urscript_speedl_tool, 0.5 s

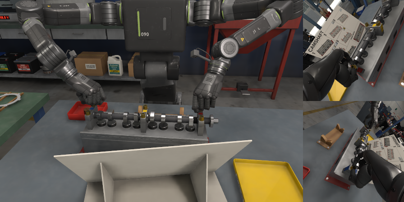R -226 420 692, 0 100 0, 99 0 -16, 2, tips 18 34 106, 20 58 108, 6 45 63, -10 42 56, -22 42 51. L 164 420 645, 1 100 0, 63 -1 78, 2, tips 17 -34 106, 18 -58 108, 6 -45 63, -10 -42 56, -22 -42 51. Base. Camera 582, -1 50 86, 100 2 0

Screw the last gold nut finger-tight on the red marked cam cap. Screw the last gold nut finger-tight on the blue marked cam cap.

speedl(in_tool([-0.001, -0.003, 0.002, 0.01, 0.01, 0.95]), a=5) # right
rq_move(255) # right
set_thumb([0.000, 0.000, 0.000]) # right
set_index([0.000, 0.000, 0.000]) # right
set_middle([0.000, 0.000, 0.000]) # right
set_ring([0.000, 0.000, 0.000]) # right
set_little([0.000, 0.000, 0.000]) # right
speedl(in_tool([0.001, -0.004, 0.000, 0.00, 0.00, 0.93]), a=5) # left
rq_move(255) # left
set_thumb([0.000, 0.000, 0.000]) # left
set_index([0.000, 0.000, 0.000]) # left
set_middle([0.000, 0.000, 0.000]) # left
set_ring([0.000, 0.000, 0.000]) # left
set_little([0.000, 0.000, 0.000]) # left
set_base([0.000, 0.000, 0.000])
